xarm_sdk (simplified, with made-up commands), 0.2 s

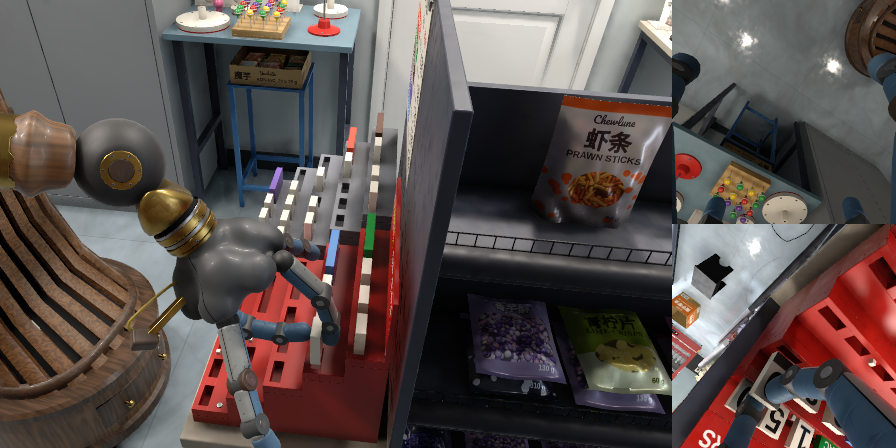R 901 -351 172, 59 12 -80, -19 98 0, 195, tips 0 -142 158, -10 0 161, 0 140 160, -31 1 184. L 427 613 404, 0 0 -100, 0 -100 0, 195, tips 0 110 179, 110 0 179, 0 -110 179, -110 0 179. Camera 1040 -727 665, -21 75 -62, 96 29 4
right.set_servo_cartesian([900.7, -350.9, 172.1, -180.0, 37.0, -168.9])
right.set_gripper_position(850)
right.move_thumb(0.0, -141.5, 157.9)
right.move_index(-9.5, 0.1, 160.8)
right.move_middle(0.0, 140.3, 160.4)
right.move_ring(-31.3, 0.6, 183.5)
left.set_servo_cartesian([427.1, 612.5, 403.7, -180.0, 0.2, 0.0])
left.set_gripper_position(850)
left.move_thumb(0.0, 109.8, 178.8)
left.move_index(109.8, 0.0, 178.8)
left.move_middle(0.0, -109.8, 178.8)
left.move_ring(-109.9, 0.0, 178.8)

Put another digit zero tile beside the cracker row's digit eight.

right.set_servo_cartesian([899.6, -350.5, 168.3, -179.8, 37.1, -169.0])
right.move_thumb(0.0, -141.7, 157.6)
right.move_index(-10.5, 0.0, 159.9)
right.move_middle(0.0, 140.0, 160.7)
right.move_ring(-28.2, 0.9, 182.6)
left.set_servo_cartesian([426.5, 612.7, 403.7, -180.0, 0.1, 0.0])
